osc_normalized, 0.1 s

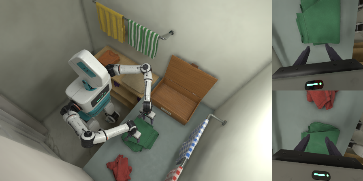R 524 -65 943, 17 -1 -99, -98 3 -17, 70. L 530 134 941, 18 0 -98, -98 4 -18, 70. Base. Camera 677 -376 2303, -26 44 -86, 82 57 5

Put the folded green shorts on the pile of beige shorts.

[-0.010, 0.000, -0.006, -0.009, 0.011, 0.084, -0.09, -0.007, -0.001, -0.002, 0.000, 0.000, 0.000, -0.10, 0.000, 0.000, 0.000]
